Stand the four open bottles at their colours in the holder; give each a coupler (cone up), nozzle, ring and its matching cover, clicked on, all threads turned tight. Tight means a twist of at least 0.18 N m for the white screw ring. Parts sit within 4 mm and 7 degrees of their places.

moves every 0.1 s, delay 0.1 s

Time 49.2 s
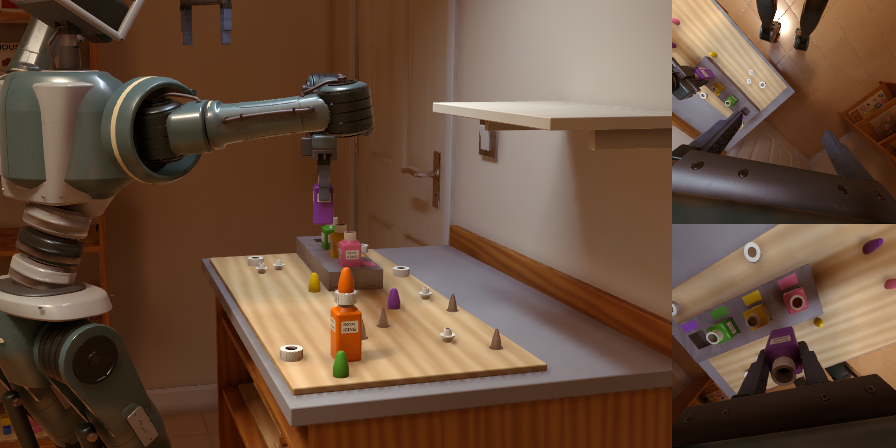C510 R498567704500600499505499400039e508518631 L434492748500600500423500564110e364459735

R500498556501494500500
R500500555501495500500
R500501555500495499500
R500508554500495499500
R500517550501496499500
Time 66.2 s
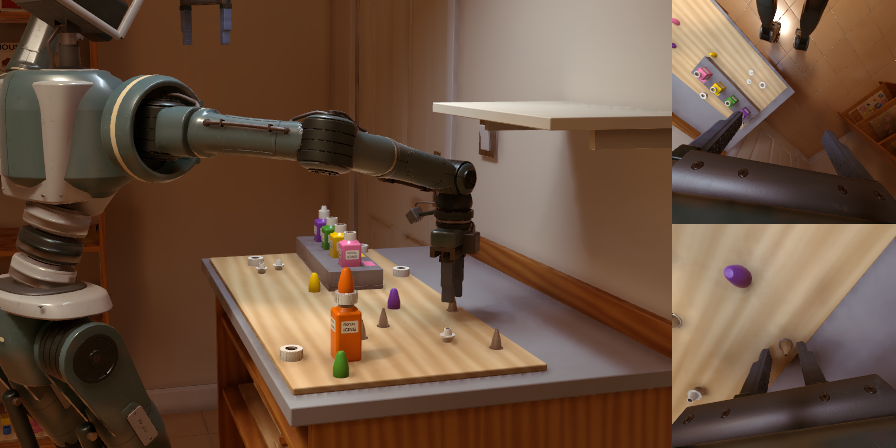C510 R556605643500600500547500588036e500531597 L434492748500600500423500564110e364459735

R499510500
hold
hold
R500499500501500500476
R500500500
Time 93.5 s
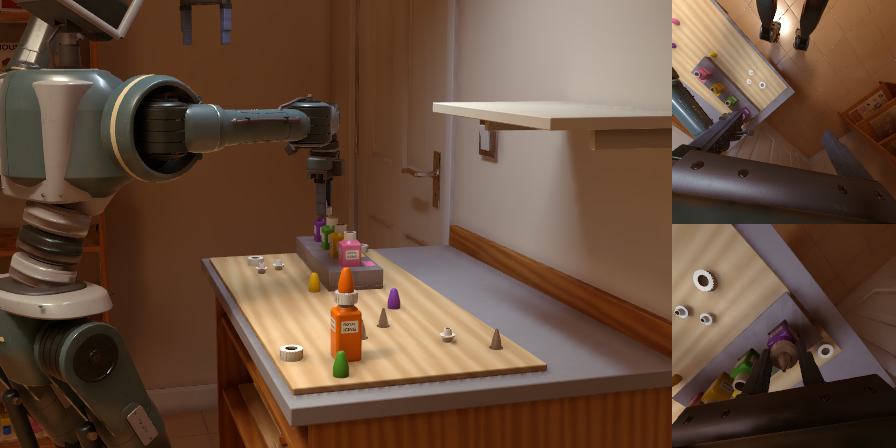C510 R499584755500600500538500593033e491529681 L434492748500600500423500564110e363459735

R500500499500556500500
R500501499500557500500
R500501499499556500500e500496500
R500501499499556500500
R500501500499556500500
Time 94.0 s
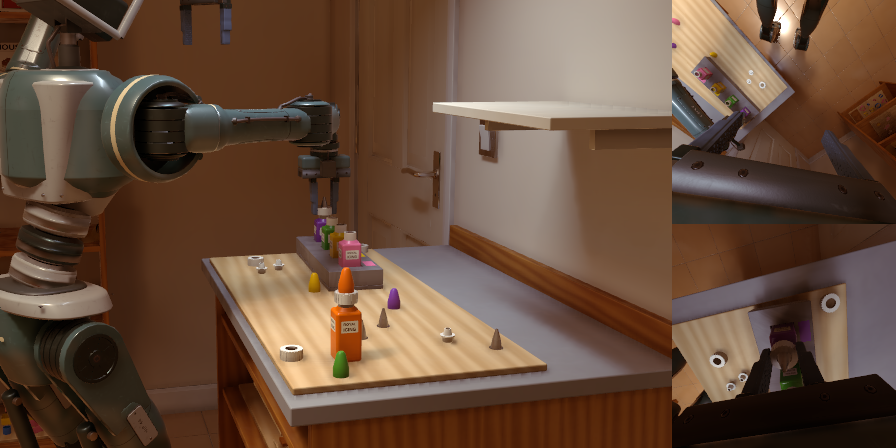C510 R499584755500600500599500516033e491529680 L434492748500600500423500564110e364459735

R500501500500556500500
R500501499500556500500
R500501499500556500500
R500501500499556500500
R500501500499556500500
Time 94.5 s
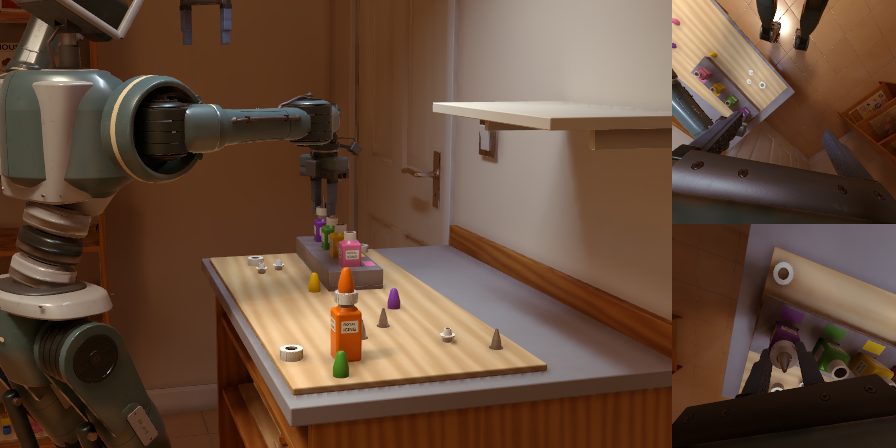C510 R499584755500600500565500424033e491528680 L434492748500600500423500564110e364459735

R500501500499556500500
R500500499499556500500
R500500499499556500500
R500500499500556500500
R500500499500556500500
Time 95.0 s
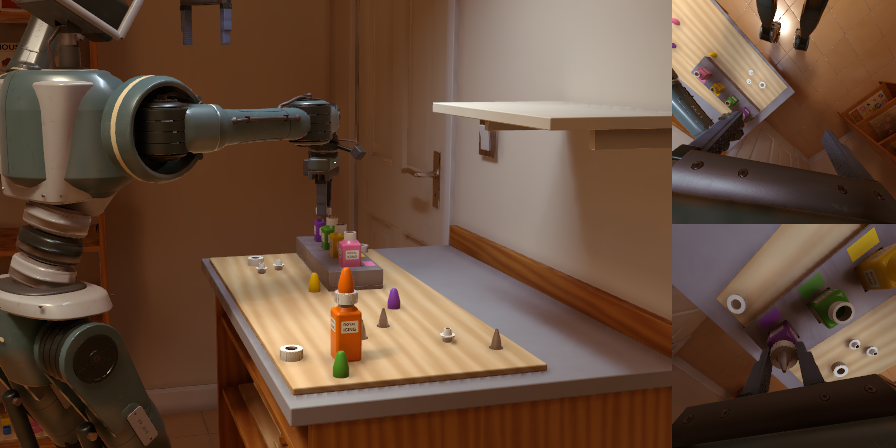C510 R499584755500600500468500405033e491528681 L434492749500600500423500564110e364459735

R500500500499555500500
R500500500499556500500
R500500500499552500500
R500500500500534500500
R500500500500514500500
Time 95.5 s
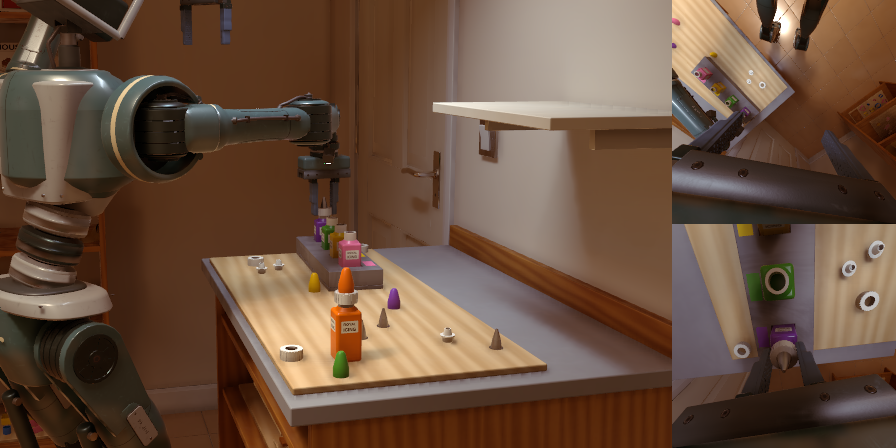C510 R499584755500600500404500472033e491528681 L434492748500600500423500564110e364459735

hold
hold
R500500500500477500510
R500500500500454500500
R500500499500444500500
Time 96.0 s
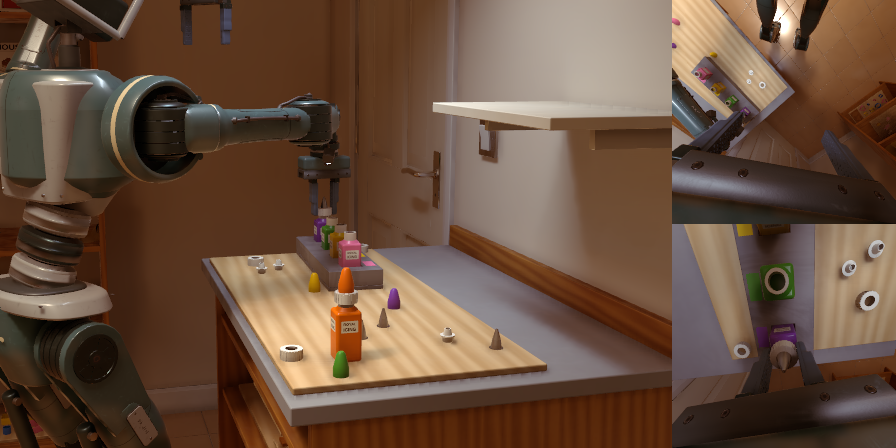C510 R499584755500600500410500457038e491528681 L434492748500600500423500564110e364459735

R500500500500443500500
R500500500500443500500
R499500500500444500500
R500500500500444499500
R500500500500444499500
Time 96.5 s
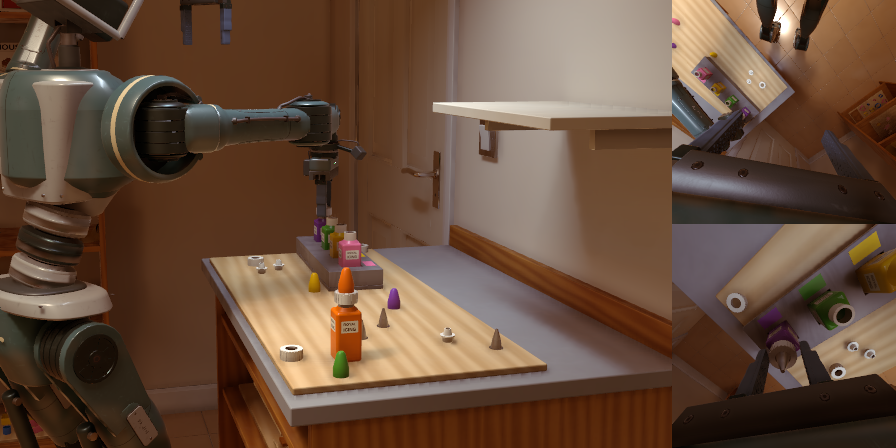C510 R499584755500600499491499400043e491529681 L434492748500600500423500564110e364459735

R500500500500444500500
R500500500500443500500
R500500500500444500500
R501500500500444500500
R501500500500443500500
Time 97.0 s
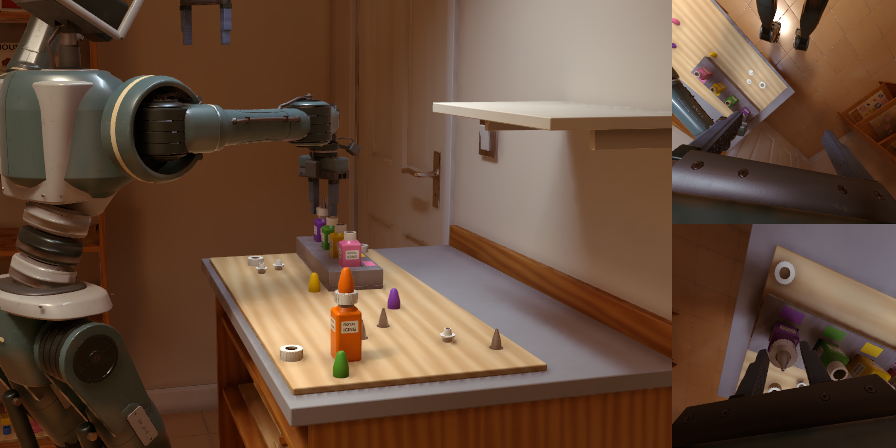C510 R499585755501600499581499441043e491529681 L434492748500600500423500564110e364459735

R500500500500444500500
R500500500500443500500
R500500500500444500500
R500500501500444500500
R500500501500443500500
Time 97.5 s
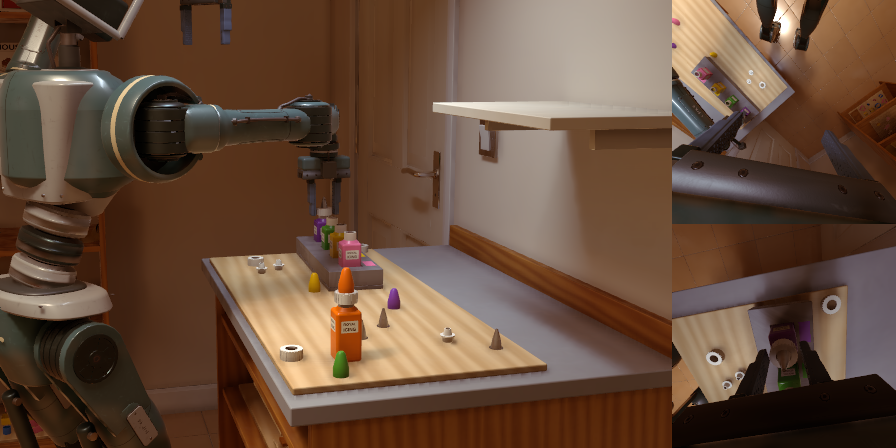C510 R499585755501600499592499539043e491529681 L434492748500600500423500564110e364459735

R500500500500443500500
R500500500500448500484
R500500500500469500500
R500500500500494500500
R500500500500521500500
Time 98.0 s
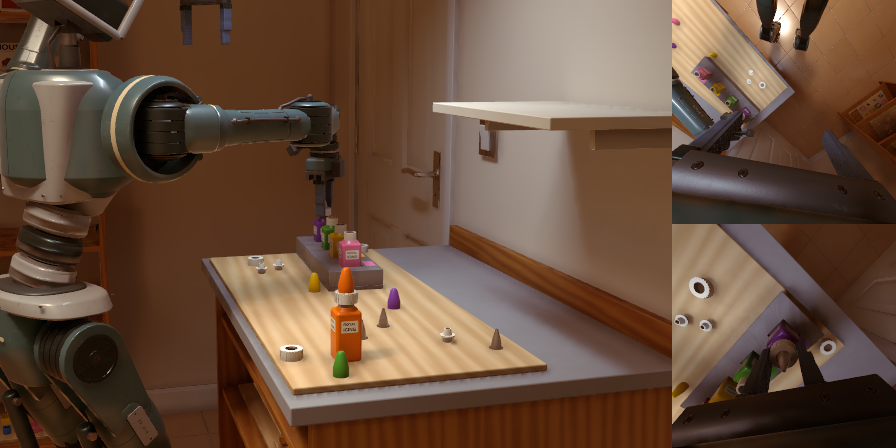C510 R499585755501600500536500593034e491529681 L434492748500600500423500564110e364459735

R500500500500539500500
R499500500500548501491
R499500500500550501500
R500500500500550500500
R500500500500549500500
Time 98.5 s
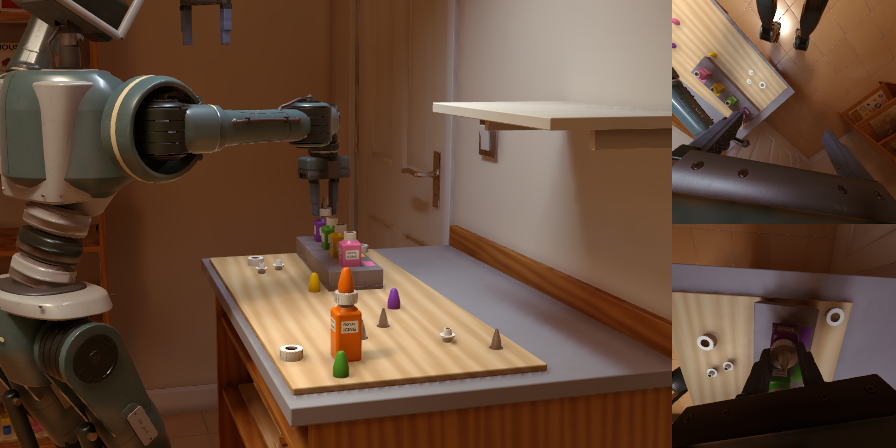C510 R499585755500600499590500544033e491529681 L434492749500600500423500564110e364459735

R500500500500550500500
R500500500500550500500
R500500500500550500500
R500500500500550500500
R500500500500549500500
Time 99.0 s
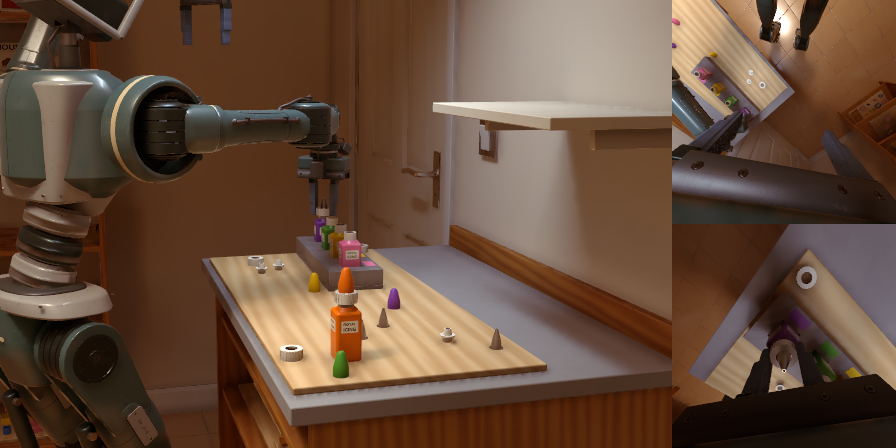C510 R499585755500600499590500456033e491529681 L434492748500600500423500564110e364459735

R501500500500548500500
R501500500500537500500
R500500499500524499500
R500500499500518499500
R501500500500516500500e500497501
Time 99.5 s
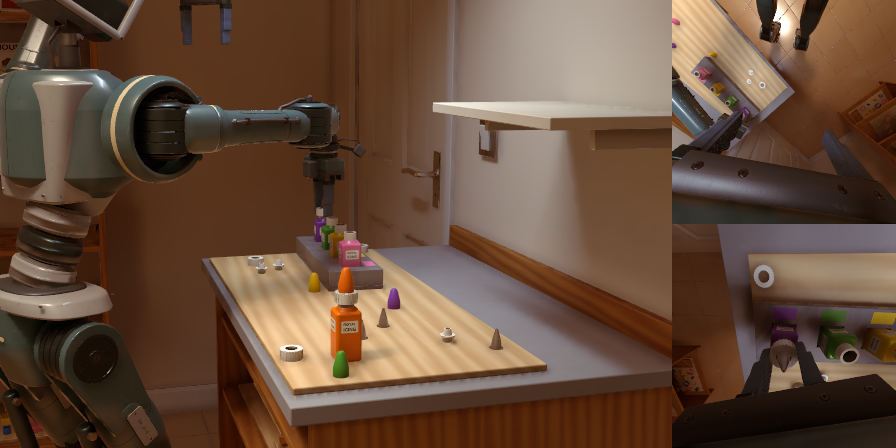C510 R498585755500600500543500410033e491530681 L434492749500600500423500564110e364459735

R501500500499516500500
R500500500499516499500
R500500499500516499500
R501500499500516500500
R501500499500516500500
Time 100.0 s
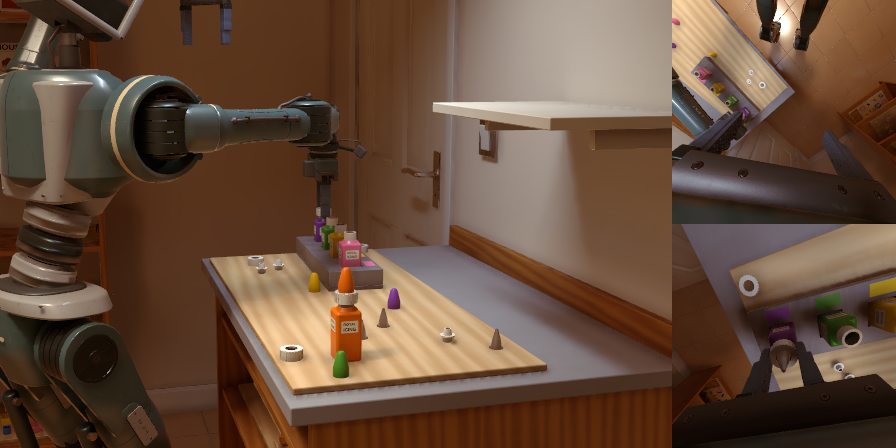C510 R498585755500600500515500401033e491529681 L434492749500600500423500564110e364459735

R500500500499516500500
R500500500499516500500
R500500499499516500500
R500500499500516499500
R501500499500516500500
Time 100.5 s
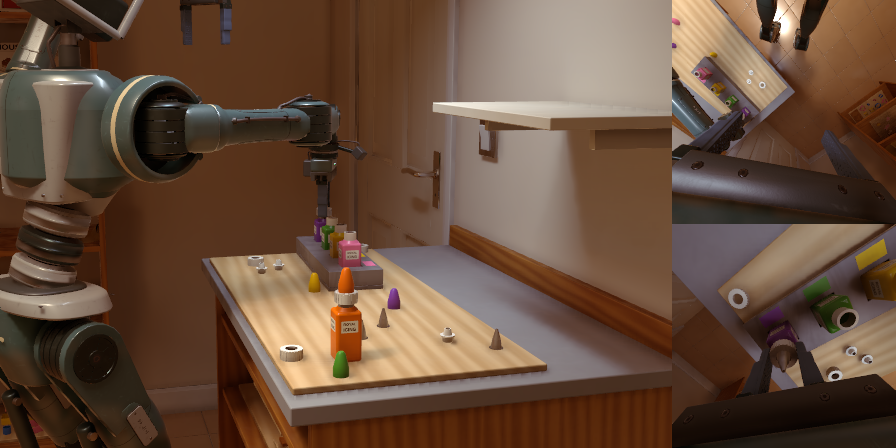C510 R499585755500600500485500401033e491529681 L434492749500600500423500564110e364459735

R501500500499516500500
R500500500499516500500
R500500499499516499500
R500500499500516500500
R501500499500516500500
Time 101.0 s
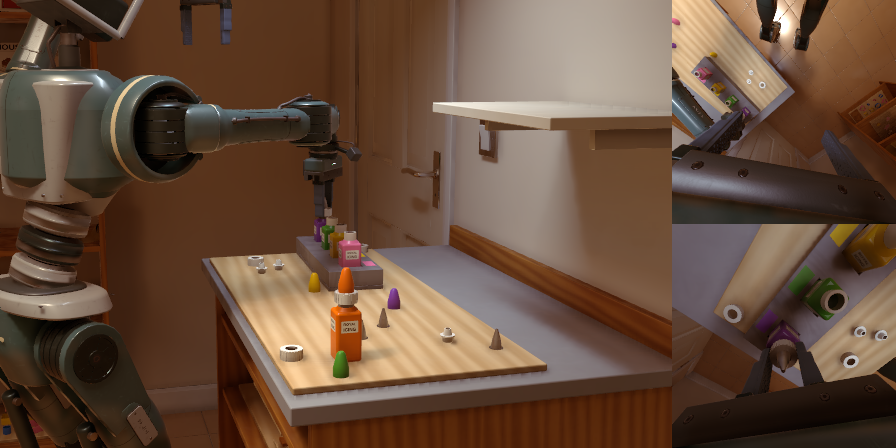C510 R499585755500600500457500410033e491529681 L434492749500600500423500564110e364459735

R500500499500516500500
R500500499499517500500
R500500500499517500500
R500500500499516500500
R500500500500516500500
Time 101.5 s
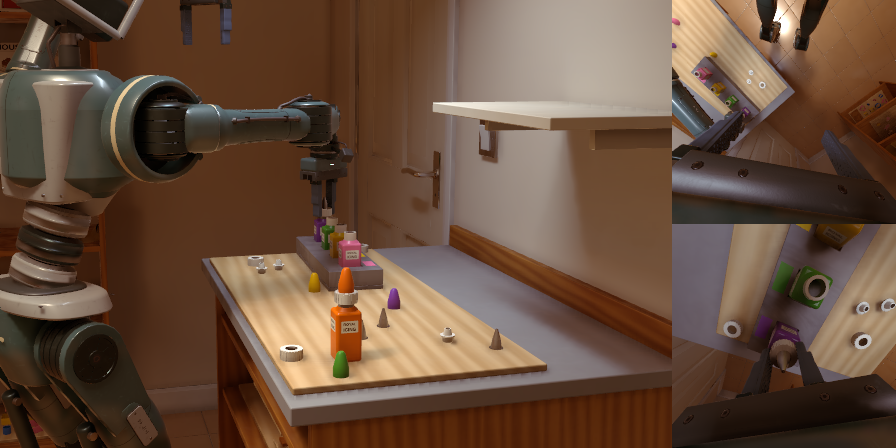C510 R499585755500600500432500427033e491529681 L434492749500600500423500564110e364459735

R500500499500516500500
R500500499500516500500
R500500500499516500500
R500500500499516500500
R500500500500516500500
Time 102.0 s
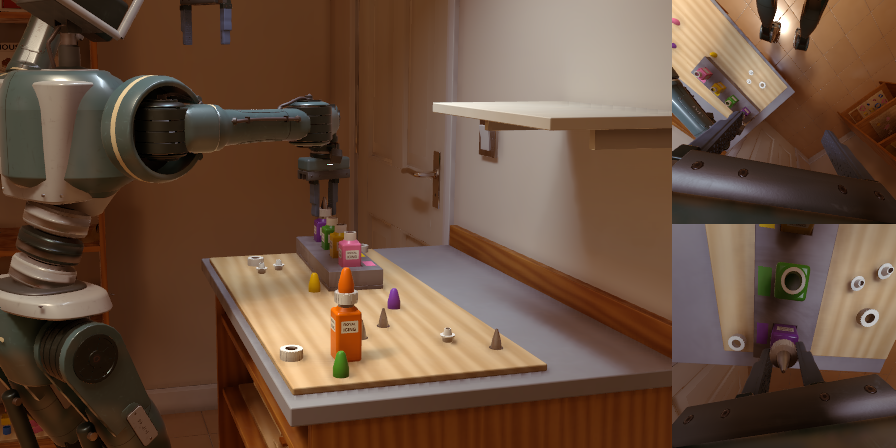C510 R499585755500600500413500451033e491529681 L434492748500600500423500564110e364459735

R500500499500516500500
R500500499500516500500
R500500499500515500500
R500500500499509500500
hold
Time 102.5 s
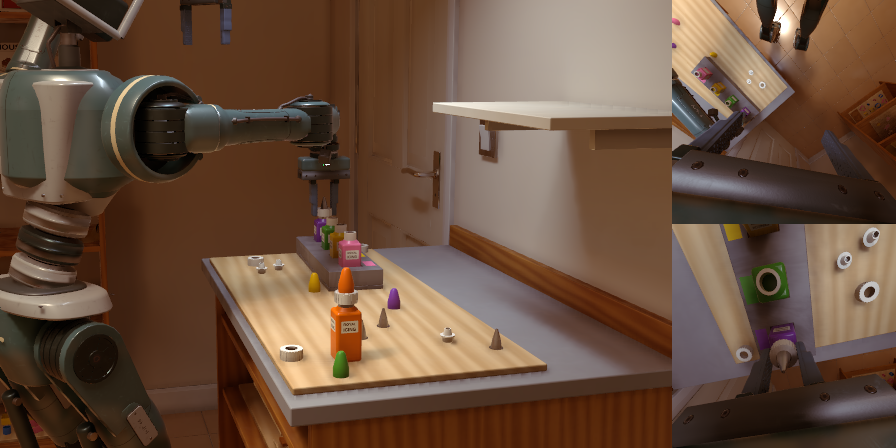C510 R499585755500600501403500477033e491529680 L434492749500600500423500564110e364459735

hold
hold
R500500499500477500510
R500500499500455500500
R500500500500446500500
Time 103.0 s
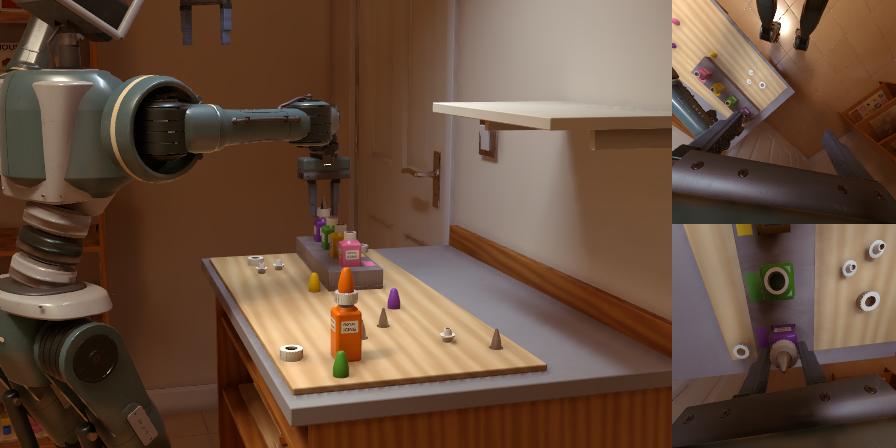C510 R499585755500600500406500466038e491529681 L434492748500600500423500564110e364459735

R500500500500444500500
R500499500500444500500
R500499500500445500500
R500500500500444500500
R500500500500444500500
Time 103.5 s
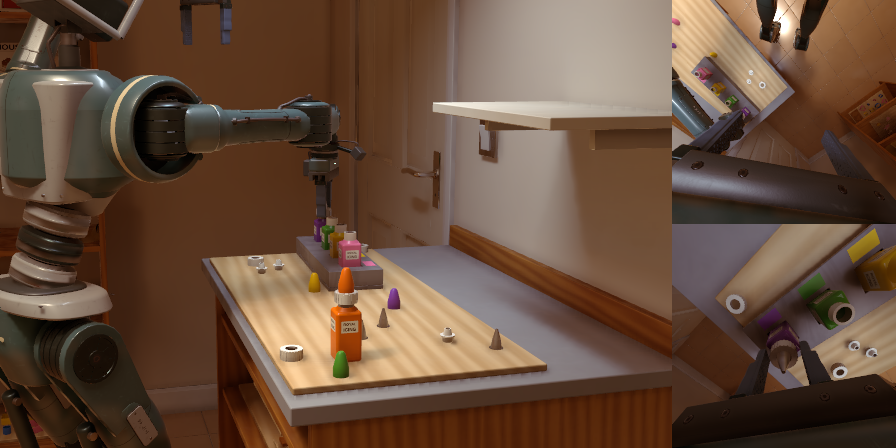C510 R499585755500600499488499401043e491529681 L434492748500600500423500564110e364459735

R500500500500443500500
R500500500500444500500
R500500500500445500500
R500500500501444500500
R500500500501444500500
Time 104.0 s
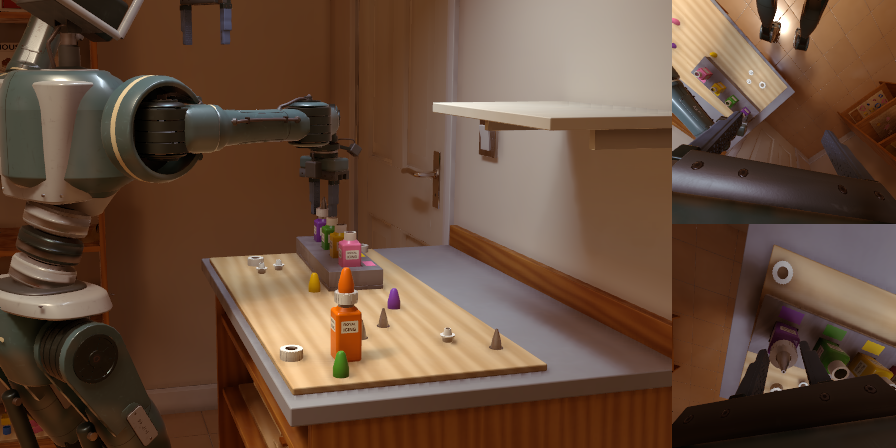C510 R499585755500600499579499439043e491529681 L434492748500600500423500564110e364459735

R501500500500444500500
R500500500500445500500
R500500501500445500500
R500500500500444500500
R500500500500444500500
